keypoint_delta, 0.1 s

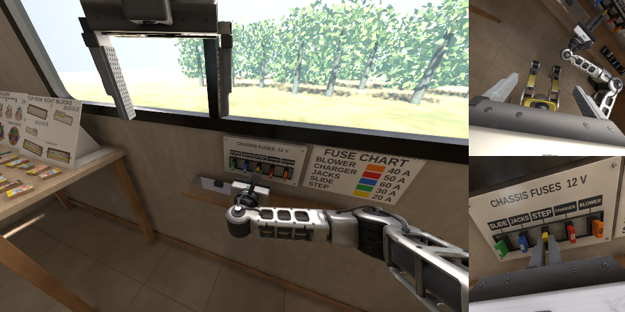R 82 337 450, 33 0 94, 94 0 -33, 8. L -73 47 203, 0 100 0, 99 0 13, 110. Base. Camera 459, 0 51 86, 100 0 0

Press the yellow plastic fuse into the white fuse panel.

R505500512508500498493500503 L500500501 B500500500
